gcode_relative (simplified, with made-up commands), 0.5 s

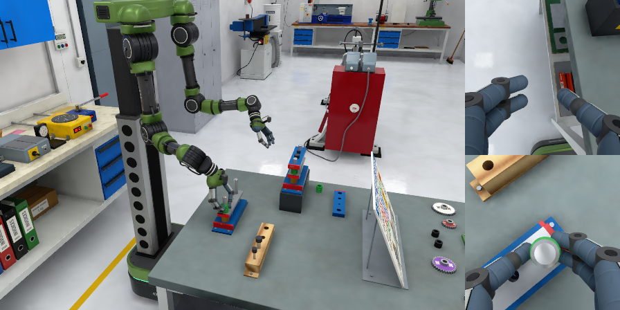R 529 -447 956, 40 -30 -87, -55 -83 3, 20, tips 0 -18 145, 12 18 146, -12 21 147. L 572 134 990, 56 -10 -82, -18 -98 0, 32, tips 0 25 145, 12 -24 147, -12 -23 146. Base. Camera 943 -1574 1760, -29 85 -43, 95 31 -1

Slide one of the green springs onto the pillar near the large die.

T1 G91 G1 X0.0 Y0.0 Z0.0 A0.0 B0.0 C0.0 S28.3
T1 M100 (thumb) 0.0 -13.2 2.8
T1 M100 (index) 0.0 11.9 2.3
T1 M100 (middle) 0.0 14.0 3.0
